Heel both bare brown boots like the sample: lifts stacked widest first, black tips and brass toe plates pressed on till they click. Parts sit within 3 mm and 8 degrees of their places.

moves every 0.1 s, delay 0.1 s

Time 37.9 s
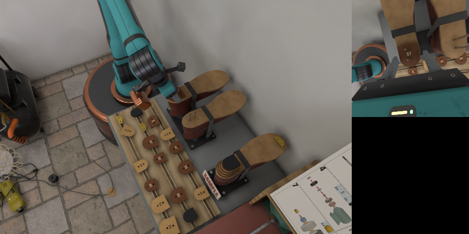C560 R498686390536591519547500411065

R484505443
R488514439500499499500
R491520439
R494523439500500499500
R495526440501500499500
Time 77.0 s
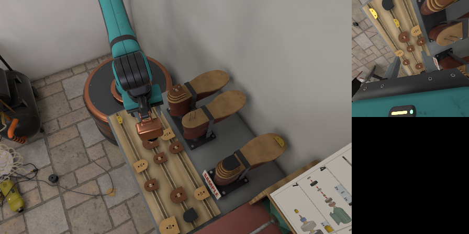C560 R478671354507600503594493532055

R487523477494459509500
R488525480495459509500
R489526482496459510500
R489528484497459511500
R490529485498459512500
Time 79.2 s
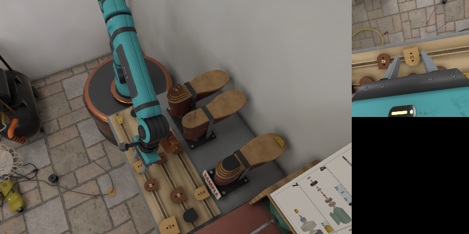C560 R465723332470593482448500586055

R500512503499499500500
R500514503
R500512502
R500507502500500500500
hold
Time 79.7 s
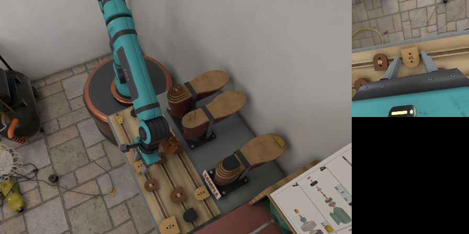C560 R465728332470593481448501585055

hold
R500498501500500500477
hold
hold
R500499501
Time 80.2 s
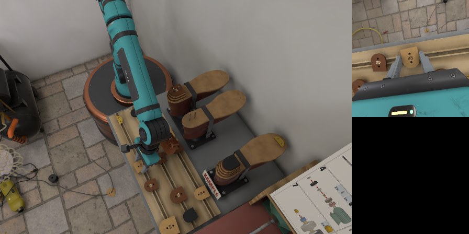C560 R465729333470593481448500585044

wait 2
R500492501500500500508
R499484501
R498468502499503499500
R498454503499506498500
R498441504497514495500
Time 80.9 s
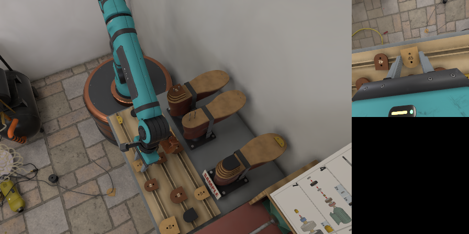C560 R465724333470593481448501586044

R498435505496521492500
R498436506495529489500
R499439508495535487500
R500446508496538487500
R501450508496540487500
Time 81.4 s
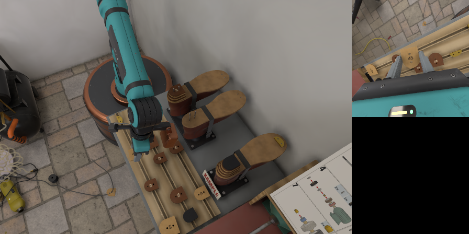C560 R464698335476596485480510597044

R502453509497540487500
R503454511498540488500
R504455513499540488500
R505456514500540489500
R507456516502540490500
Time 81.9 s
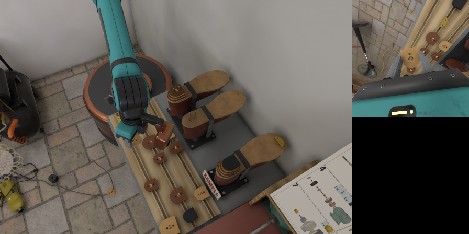C560 R465678338488599492542512590044

R509457519503540490500
R512460522504540491500
R515463526504541491500
R518467530505541492500
R521471533506541492500
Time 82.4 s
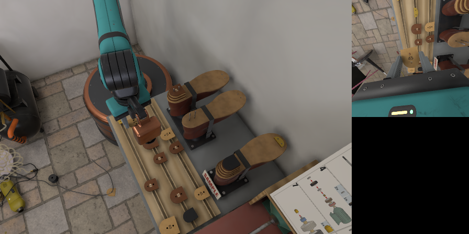C560 R469660346501600499587500549044

R523476535508540493500
R525481537509540493500
R526487539510540494500
R526492540511540495500
R527498540511540495500
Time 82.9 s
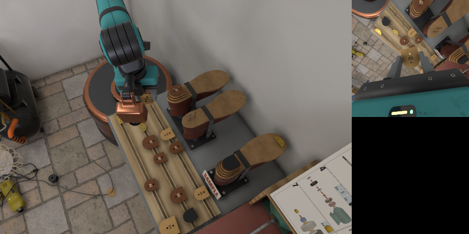C560 R479650361513599506599488488044

R527505539512540496500
R528514540513540496500
R528523541514539497500
R528534541514535497500
R527542539513530498500
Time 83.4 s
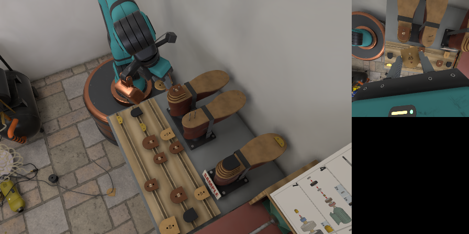C560 R491654379525596513573490432044

R523547534510522498500
R518547527506514499500
R511538518
R506527509
R502514504500501500500
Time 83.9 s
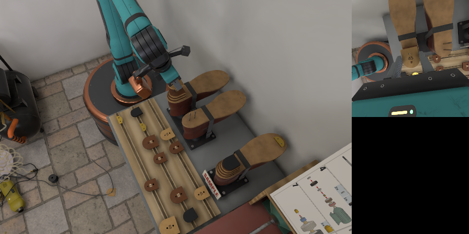C560 R501673392531593517548500412044

R500506502
hold
hold
hold
R500500500500500500490
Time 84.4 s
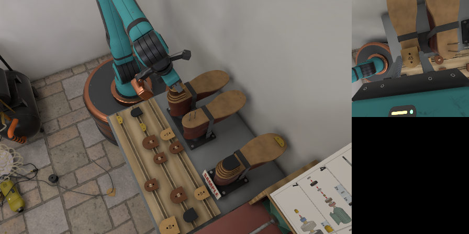C560 R501677393532593517547500412044

R500501499
R500503500
R500504500
R499505501
R499506501
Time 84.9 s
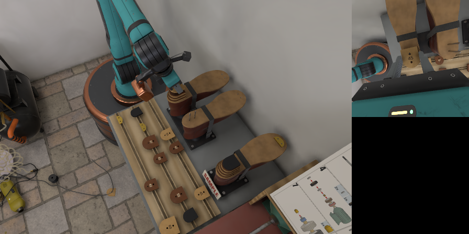C560 R501678393532593517547500412044

R499507501
R500507501
R500506501
R500505501500500500510
R499502501500500500509
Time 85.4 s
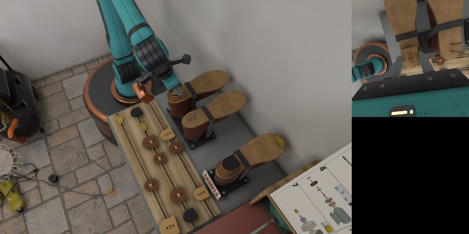C560 R501682393532593517547500412046

hold
hold
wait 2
R498495498
R494490494
R487486484
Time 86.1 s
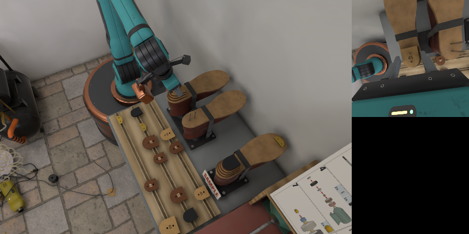C560 R501681392531593517547500412053

R481486473
R477496460501501499500
R477509453501501498500
R481525451501502497500
R485534453501502497500
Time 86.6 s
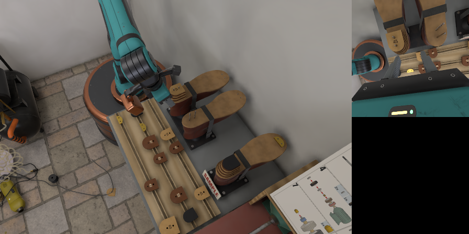C560 R493680377533593518546500411053

R489541456501503497500
R490544458501503497500
R491545460501503497500
R491546460501503497500
R492546460
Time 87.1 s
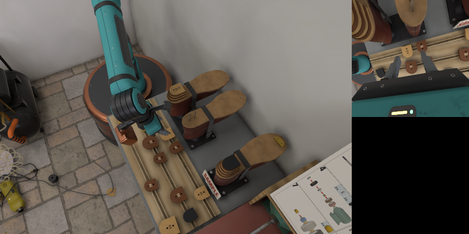C560 R488699358538590519543500410053

R492547462500502498500
R493544466
R493541472500501499500
R496531481
R497522489
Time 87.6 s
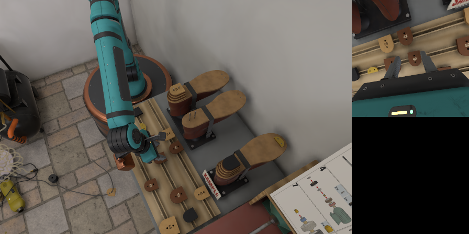C560 R485719342541589519541500409053

R499511496
hold
hold
hold
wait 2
R500504502
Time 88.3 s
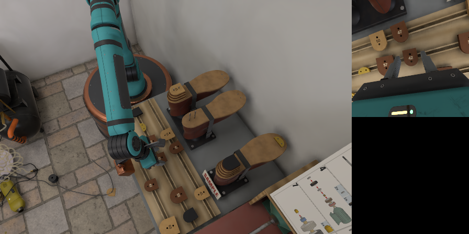C560 R485723340541589519541500409053

R500510503
R500513503
R501512502
hold
R500502501
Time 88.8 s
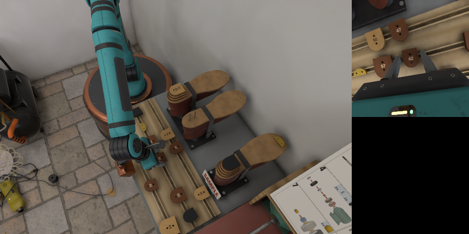C560 R485728341541589519541500409053

hold
R500499502500500500477
hold
hold
R500499501
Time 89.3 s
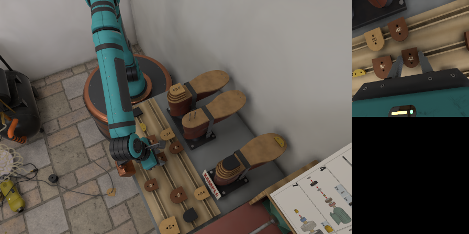C560 R485728341541589519541500409041

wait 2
R500493502500500500508
R501484504
R504470510
R507457516
R509447524
R511443530500499500500
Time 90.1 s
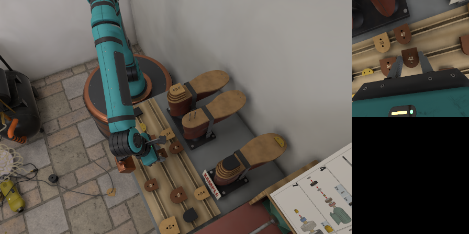C560 R486720343541589519541500409042

R513442534500498499500
R514442536500497499500
R514443537
R515444539500497500500
R516447541
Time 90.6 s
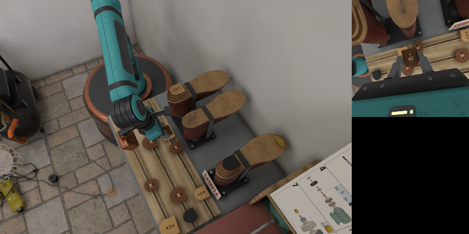C560 R491695357541589519543500410042

R516450544501497500500
R516459550
R516469556501498500500
R515481558
R513491554500499499500
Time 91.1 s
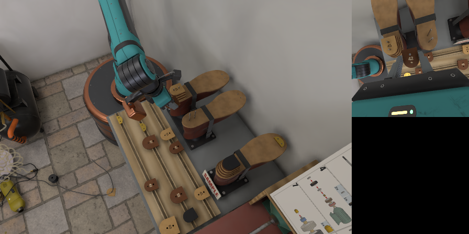C560 R498676377540589521545500411042

R509501539500499499500
R505508524
R502508510
R500504504
hold
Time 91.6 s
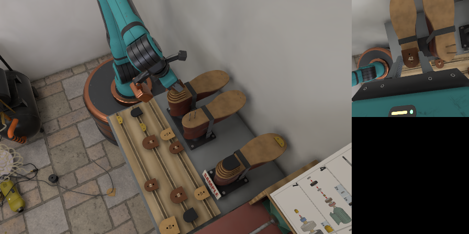C560 R502676393540589521546500411042

hold
hold
R499501501500500500490
R499503501
R499504501
R499505501
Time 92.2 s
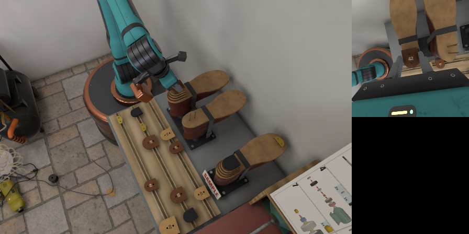C560 R502677393540589521546500411041

R500505501
R500506501
R500505501
R499505501500500500510
R499502501500500500509
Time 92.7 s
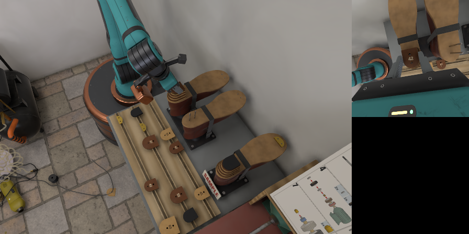C560 R502680393540589521546500411041

hold
hold
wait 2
R497495498
R494490493
R490485480
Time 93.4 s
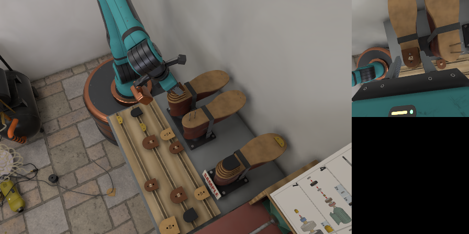C560 R501680393540589522547500411050

R488484466500500500520
R488491451
R489501442500501500500
R492511439
R494518439499502500500
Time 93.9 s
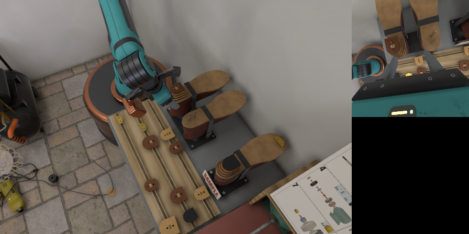C560 R497676374540589522546501411070

R497523440499503500500
R498526441
R499527441500503501500
R499528441500503501500
R500528442499503500500
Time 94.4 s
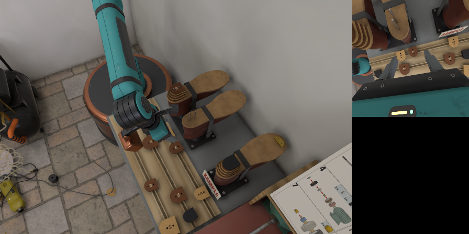C560 R495687348541589520543501410070

R500528442499503500500
R499528442499503500500
R499528441499503500500
R499527441499503500500
R499526441
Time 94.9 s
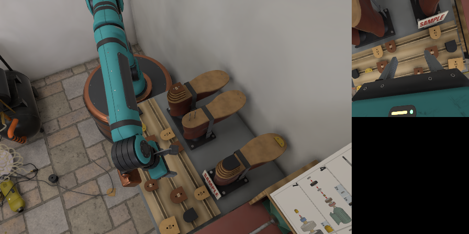C560 R495700321541589518539501408070

R499525441500503500500
R499525441
R499526441499502500500
R499526442499502500500
R499526446
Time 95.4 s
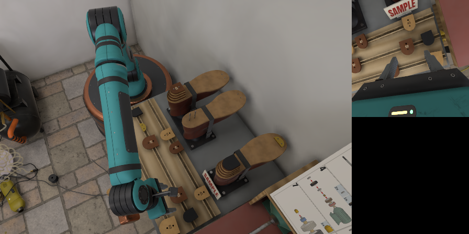C560 R495712295542589517537501407070

R499525453
R499522467
R500516480
R500508492
R500503498
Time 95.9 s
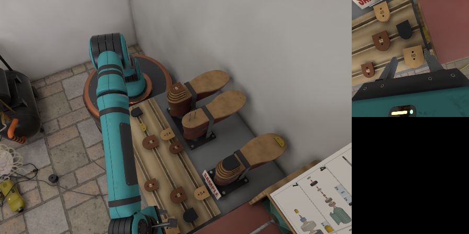C560 R495722278542589516536501407070

R500500500
hold
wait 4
R501498502
hold
hold
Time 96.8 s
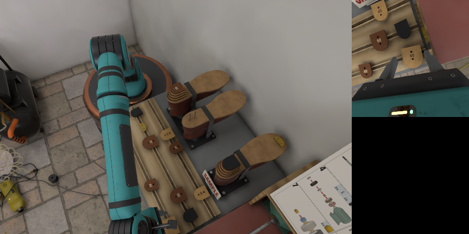C560 R495722278542589516535500406070

R500498501
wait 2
R501506500500500499500
R501513499
R501516498
R501513499
hold
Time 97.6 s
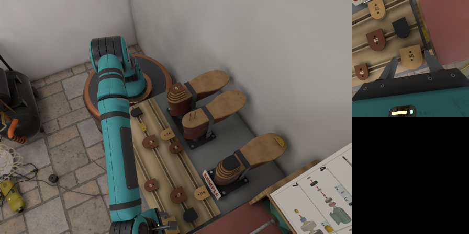C560 R495726277543589516536500407070

hold
hold
R500498502500500500478
hold
hold
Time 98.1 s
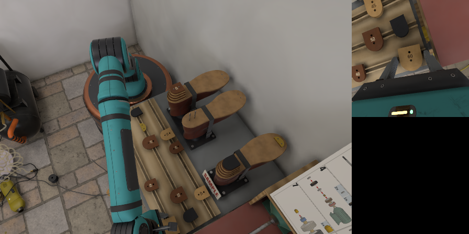C560 R495728277543589516535500406059

hold
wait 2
R500492502499500500508
R501485506
R504472516
R507463527500499500500
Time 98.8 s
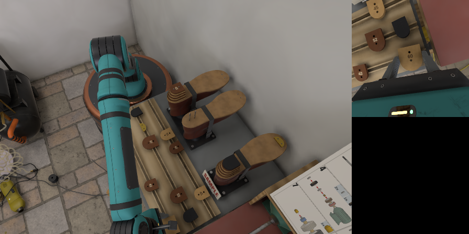C560 R495726278543589516535500406059

R510456538
R512453545500498500500
R512454550500498500500
R513455552501497500500
R513457554501497500500
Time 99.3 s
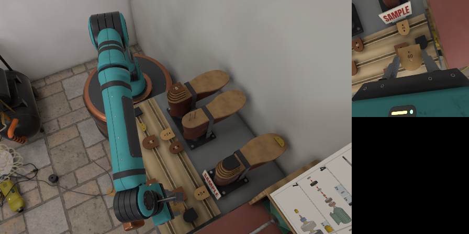C560 R500707295542589516537499407059

R514458555501496500500
R513458556500496500500
R514459556
R513460556500497500500
R513461556500497500500
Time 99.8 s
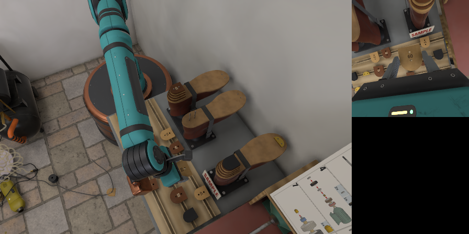C560 R505689319541589519541500409059

R513466559501496500500
R513471562
R513476565501497500500
R512479565
R512485563500498500500
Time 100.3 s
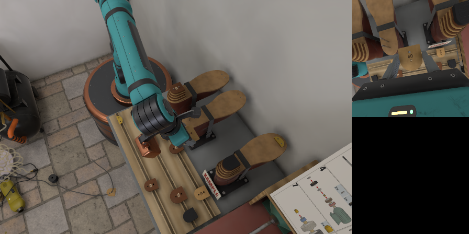C560 R511676345541589521545500411059

R511491557
R508499543
R505505527
hold
R500503505
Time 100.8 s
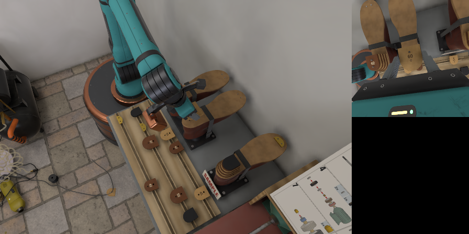C560 R515675364540589521546500411059

hold
hold
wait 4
R500499500
hold
hold
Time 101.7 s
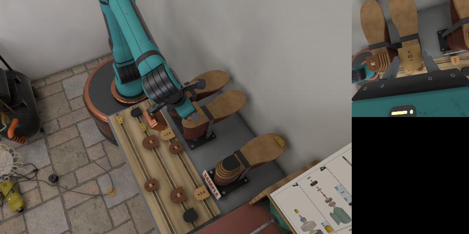C560 R515676365540589521547500411059

hold
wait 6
R500501501500500499490
R500504501
R500505501
R500505501
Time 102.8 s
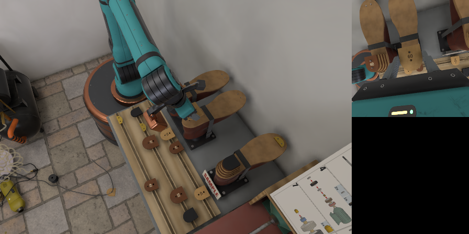C560 R515677365541589522547500411059

R499505501
R499506501
hold
R500502501
hold
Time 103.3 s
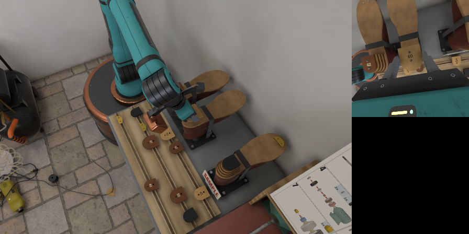C560 R515679365541589522547500412059

hold
hold
R500509502
R500519502
R500526501
R500526500
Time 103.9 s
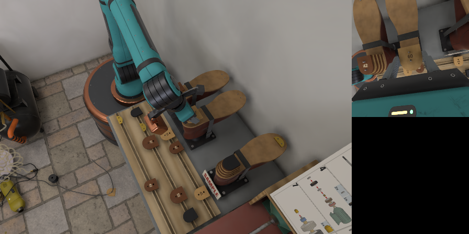C560 R515684365541589522547500411059

R499520501
R499512501500500500510
R500504501500500500509
R500500501
R500499501
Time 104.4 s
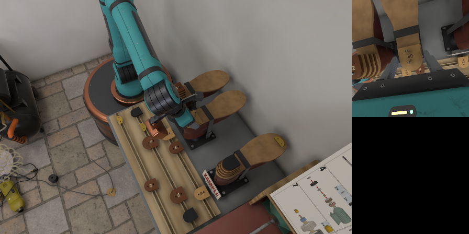C560 R515691365541588522547500412068

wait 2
R496494499
R490490497
R476488493
R463493489499501500500
R452506488499502501500
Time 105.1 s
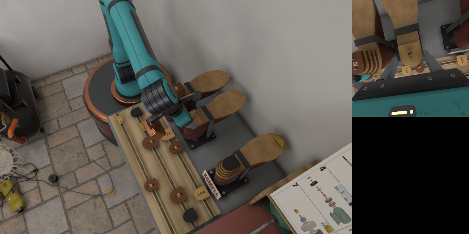C560 R512688364541589522547500412068

R448521490500503501500
R449535493500503501500
R452543495500504501500
R455548497499504501500
R458550498499504501500
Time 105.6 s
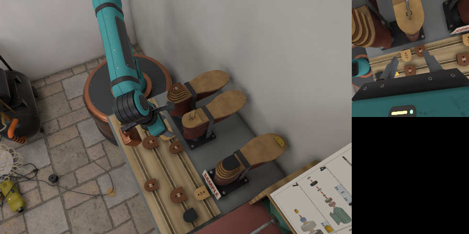C560 R491698359542589520543500410068

R463549499
R468546500
R478536500500501501500
R487525501
R495513501
